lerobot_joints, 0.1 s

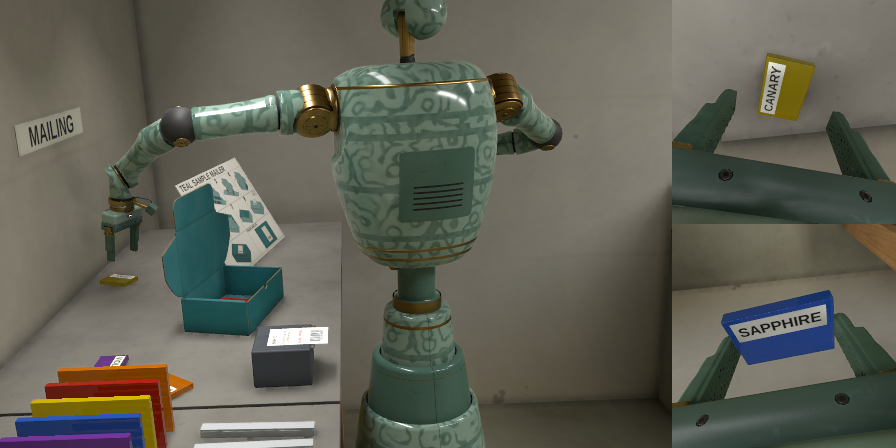R joints 54 52 -79 114 72 -90 96, 424 -236 67, 27 -2 -96, 8 100 0, 86. L joints 40 90 -73 62 122 -60 38, 272 741 91, 8 11 -99, -81 58 0, 84. Torso joints 434. Base. Camera -1647 548 634, 95 -20 -26, -22 -98 -5
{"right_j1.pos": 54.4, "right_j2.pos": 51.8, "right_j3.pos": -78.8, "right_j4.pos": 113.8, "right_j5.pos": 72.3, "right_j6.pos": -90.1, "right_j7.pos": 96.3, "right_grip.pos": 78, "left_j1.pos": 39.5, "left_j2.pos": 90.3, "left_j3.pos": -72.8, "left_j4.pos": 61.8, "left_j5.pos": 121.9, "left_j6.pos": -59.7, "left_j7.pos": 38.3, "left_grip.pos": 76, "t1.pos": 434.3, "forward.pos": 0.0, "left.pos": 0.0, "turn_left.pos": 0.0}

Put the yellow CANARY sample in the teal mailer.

{"right_j1.pos": 54.4, "right_j2.pos": 51.8, "right_j3.pos": -78.8, "right_j4.pos": 113.9, "right_j5.pos": 72.3, "right_j6.pos": -90.2, "right_j7.pos": 96.4, "right_grip.pos": 71, "left_j1.pos": 39.4, "left_j2.pos": 88.7, "left_j3.pos": -72.9, "left_j4.pos": 59.3, "left_j5.pos": 122.3, "left_j6.pos": -59.5, "left_j7.pos": 36.9, "left_grip.pos": 76, "t1.pos": 434.3, "forward.pos": 0.0, "left.pos": 0.1, "turn_left.pos": 0.0}
